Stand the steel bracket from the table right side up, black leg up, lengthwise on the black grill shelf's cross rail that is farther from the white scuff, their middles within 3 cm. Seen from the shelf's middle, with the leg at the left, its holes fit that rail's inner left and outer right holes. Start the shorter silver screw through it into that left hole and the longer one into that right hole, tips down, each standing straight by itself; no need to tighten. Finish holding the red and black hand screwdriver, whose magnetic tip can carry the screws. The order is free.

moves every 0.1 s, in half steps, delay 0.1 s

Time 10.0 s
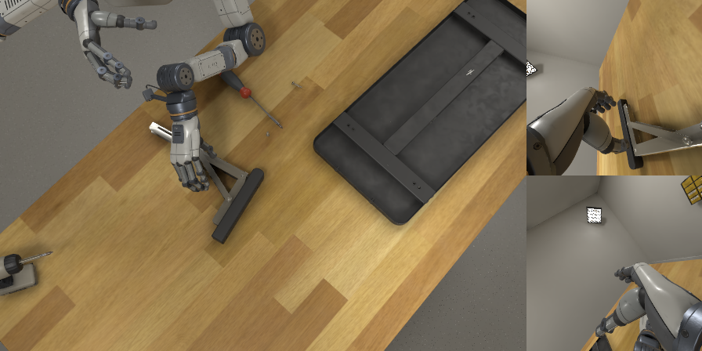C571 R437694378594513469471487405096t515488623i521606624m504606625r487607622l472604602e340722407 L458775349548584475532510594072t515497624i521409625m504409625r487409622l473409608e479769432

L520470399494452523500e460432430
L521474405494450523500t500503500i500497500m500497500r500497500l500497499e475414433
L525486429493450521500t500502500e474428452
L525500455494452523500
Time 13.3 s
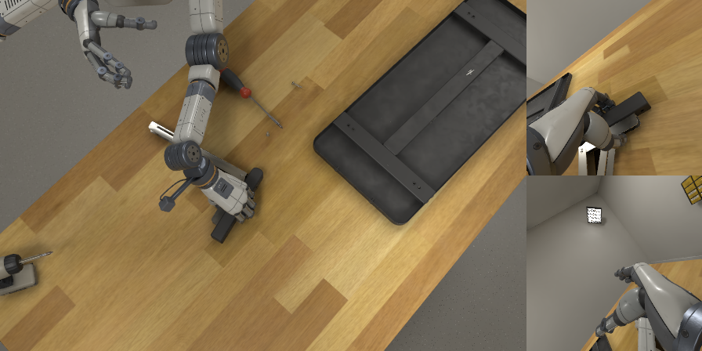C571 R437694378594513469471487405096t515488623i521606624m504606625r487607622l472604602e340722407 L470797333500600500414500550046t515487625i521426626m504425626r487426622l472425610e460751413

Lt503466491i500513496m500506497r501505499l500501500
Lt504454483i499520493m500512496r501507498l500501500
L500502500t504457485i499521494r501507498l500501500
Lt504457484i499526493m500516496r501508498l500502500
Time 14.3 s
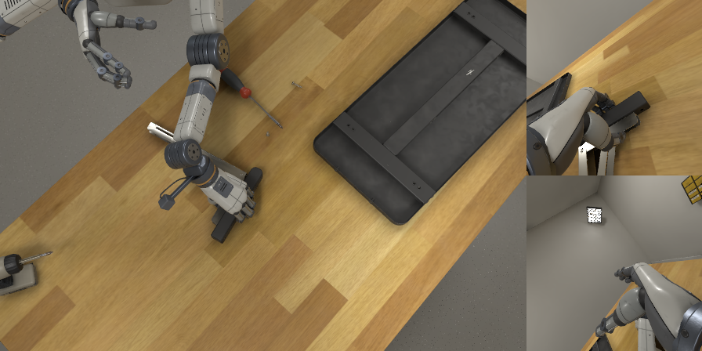C571 R437694377594512470471487405096t515488623i521606624m504606625r487606622l472604603e339723408 L470796333498600497414500551041t515481624i520425626m503425625r487425622l472424610e461754415

R481518495501498496500t500505501i500493501m500495500r500495500 L509454517469500519500e561538539
R481520493503496495500t500503500m500495500 L510456521469502521500e554536542
R483522493t500504501i500498500m500499500r500495500l500496502 L512458522469500521500e540536544
R483520495502498498500t500517502i500493501m500496500r500496500l500495502 L512462524469500521500
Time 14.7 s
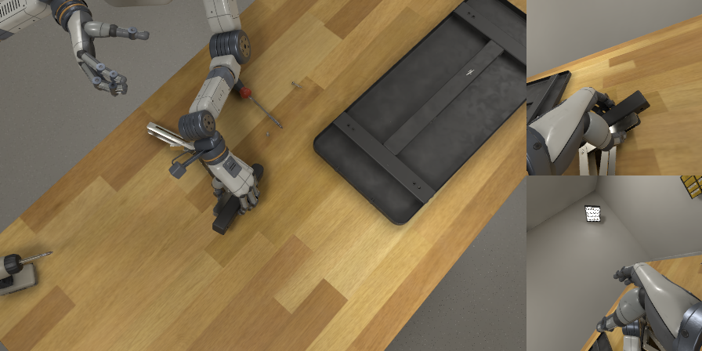C571 R432699376595510472473490404089t515495625i521598626m504600625r488599622l472601604e333728412 L472786336483594469414501550041t516481624i520425626m503425625r488425622l472425610e475767427

R483520495501496496500t500504500i500496500m500495500r500495500l500497502 L514464524469500521500
R481520493503496495500t500500499m500495500r500496500l500499501 L516466526469500521500
R481520493503498495500t500496498i500499499m500495500r500495500l501495502 L517468530469500521500
R481518493501498496500t500500499i500497499m500495500r500496500l501497501 L517472532469502521500
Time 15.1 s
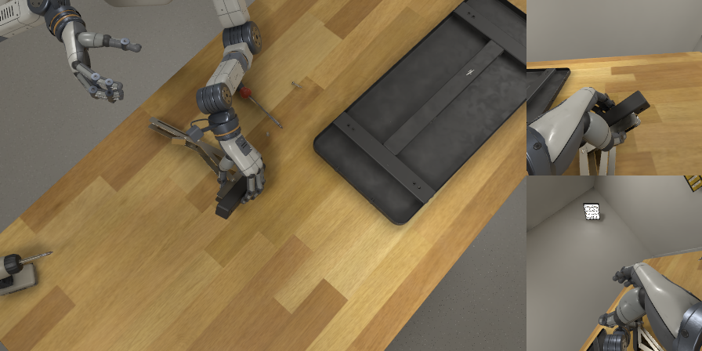C571 R429703374596508474475492404077t515502625i521593626m504596625r488594622l472597606e329731415 L475780340472582450413501550041t516481624i520425626m503425625r488425622l472425610e478773436

R481520493501498496500t500503500i500496500m500495500r500495500l500495502 L519474531469500519500
R483520493502498498500t500505500i500494500m500495500r500496500l499497501 L517478532469500519500
R483520493504496497500t500505500i500494500m500495500r500495500l499496500 L518482534469502521500
R483520493503496495500t500504500i500495500m500495500r500496500l500496500 L518484536471502519500
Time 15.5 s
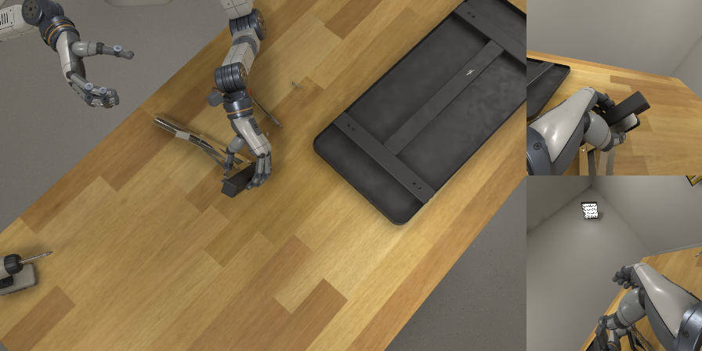C571 R425707373597506476476494403071t515503625i521589625m504590625r488588622l473589609e324735419 L478774346462562432413501550041t514481624i520426626m503425625r488424622l472424610e481779451

R481520495t500504500i500495500m500495500r500495500l500496500 L518486538468500517500
R481520493501498496500t500505500i500495500m500495500r500496500l500497500 L516490538468500517500
R483520493503496495500i500495500m500495500r500495500l500495500 L517494540468500517500
R483520493t500504500i500495500m500495500r500495500l500496500 L515496540468502517500
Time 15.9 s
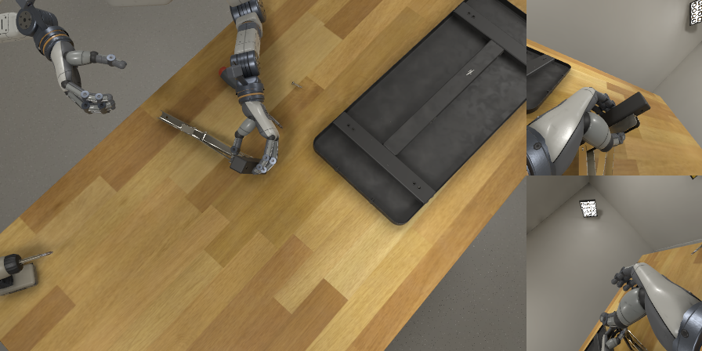C571 R421712371598503478478497402059t515509624i521582625m504584625r488582622l472584609e320738424 L482770354455539420414503550041t513481624i520426626m503425625r488424622l472423610e480783466

R481520495502498498500t500504500i500495500m500495500r500495500l500496500 L516498538466502518500m501516495r500508498l501502500
R481520493501498496500t500504500i500495500m500495500r500495500l500496500e487516522 L516502538466502516500
R481518493503498495500t500504500m500495500r500497500e491518520 L514502538468502515500
R487514496t500504500 L510500527477502510500
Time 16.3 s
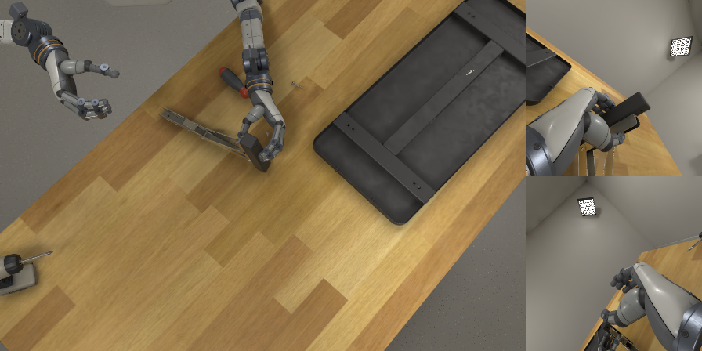C571 R417716370598501480480499402048t515513624i521576625m504578625r488576622l472578609e317740428 L485770362451511414414506550041t513481624i520426626m503425625r487424622l472423609e479784480

Rt500505500
Rt500508499i500496499m500498499
Rt500502500i501500500m499500500 L498498500
Ri500501500 L500496500
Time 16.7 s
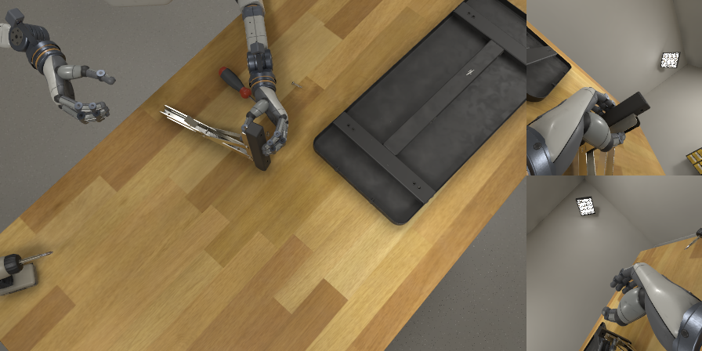C571 R415718369598500481481500402039t515519624i521573625m504574625r488575622l472577609e316741430 L487770366450500413414507550041t514481624i520426626m503425625r487424622l472424609e479783485

Rm500501501 L518496487500502500500
L539496469500504502500
L552496459500506502500t507458484l499502500
L556498458502508500500
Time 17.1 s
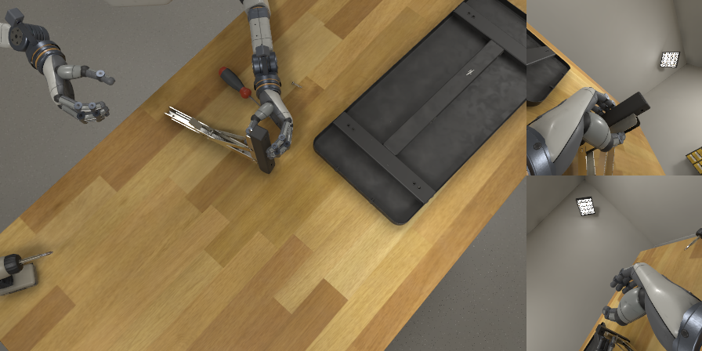C571 R415718369598500481481500402040t515519624i521574625m504575626r488575622l472577609e316741430 L490769363449500414414507551041t514481624i520426626m503425625r487424622l472424609e485781482

L554500461502508500500
L551502465500506502500
L533500478500504502500
L515498491
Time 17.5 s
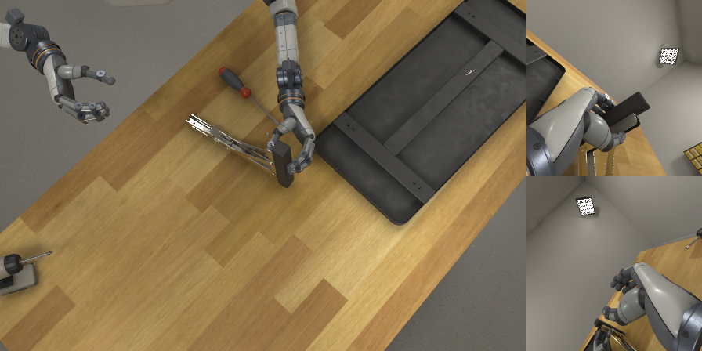C571 R415718369598500481481500402040t515519624i521574625m504575626r488575622l472577609e316741430 L502770354444500417418507556041t514481624i520426626m503425625r487425622l472424609e502772473

hold
hold
L500500500500500500500t505463488i500522494m501514496r500506499l500502500
Lt502484497i500509498m501506498r500503500l500501500
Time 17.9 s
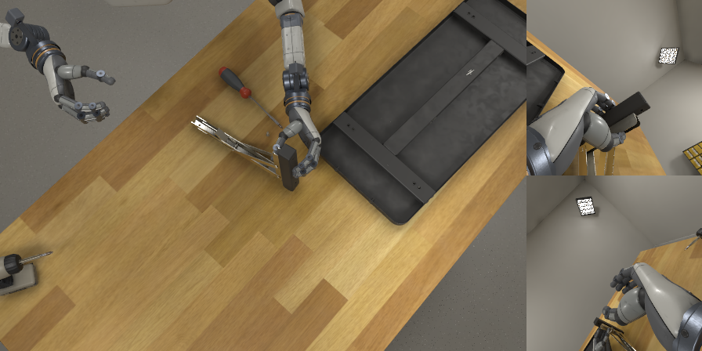C571 R415718369598500481481500402040t515519624i521574625m504575626r488575622l472577609e316741430 L504770353443500418418507557041t514481624i520426626m503425625r487425622l472424609e504770472

Lt500501500i500499500m500499500r500499500l500499500
Lt500503500i500497500m500497500r500497500l500497500
Lt500504500i500496500m500495500r500495500l500496500
Lt501513500i500487500m500486500r500487499l500487500
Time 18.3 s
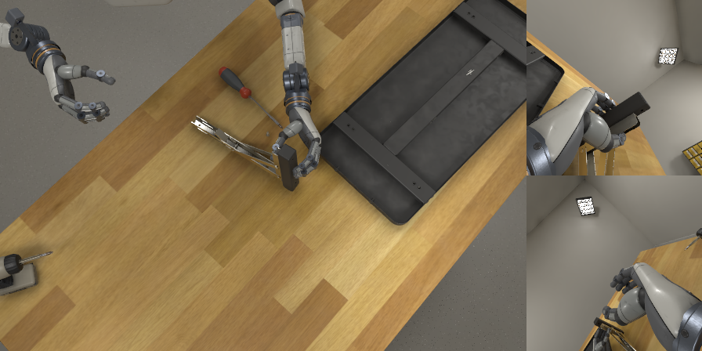C571 R415718369598500481481500402040t515519624i521574625m504575626r488575622l472577609e316741430 L504770353443500418418507557046t514484624i520424626m504423626r487423622l472423609e504769472

Lt501516500i500486500r501487500l501489499
Lt501512500i500490499
Lt500503500l500497499
hold
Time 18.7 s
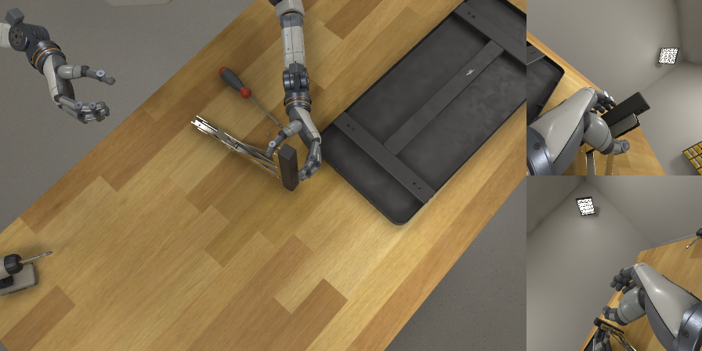C571 R415718369598500481481500402040t515519624i521574625m504575626r488575622l472577609e316741430 L504770353443500418418507557074t515499624i520410626m503410626r487409622l473413610e504770472

Lt500498500
Lr500500499l500498499
hold
hold
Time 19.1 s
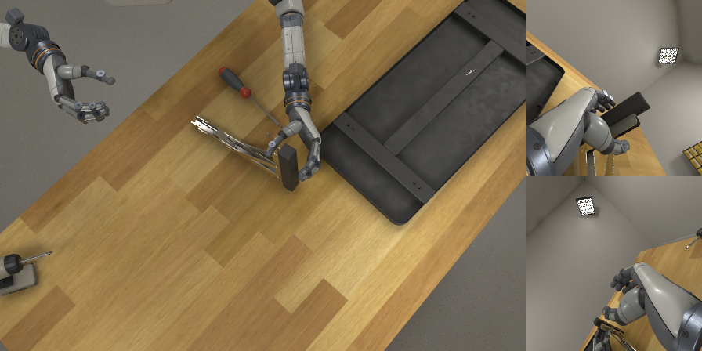C571 R415718369598500481481500402040t515519624i521574625m504575626r488575622l472577609e316741430 L504770353443500418418507557073t515497624i520409625m503409626r488409622l472408608e504770472

L514498524l499497499
L530496548t500501501i501499501m501499500r500499500l499495498
L531494554502498500500
L518492548502492500500t500501500i500499500
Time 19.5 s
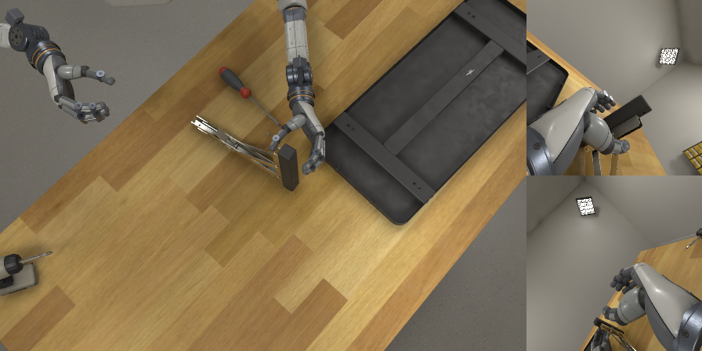C571 R415718369598500481481500402040t515519624i521574625m504575626r488575622l472577609e316741430 L507770358443501418418507557073t515498624i521409625m504409626r488409621l473409609e507767477

L490492538506482501500m500499500
L468492530512472502500l499497499e389580525
L458492527516464501500e359582505
L450490529518458501500e344570487
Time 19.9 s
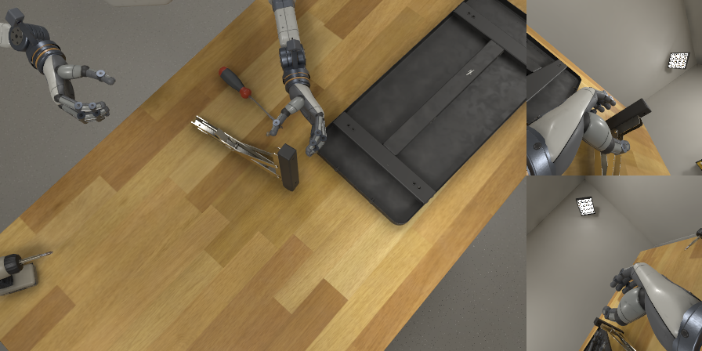C571 R415718369598500481481500402040t515519624i521574625m504575626r488575622l472577609e316741430 L506768367454505411411503546075t515498624i521408625m504408626r488408621l473409609e494776486

L446490527519456503500e342548475
L443490526519454503500e348526466
L454492518515464504500e398508474
L475494508509482503500e483500493
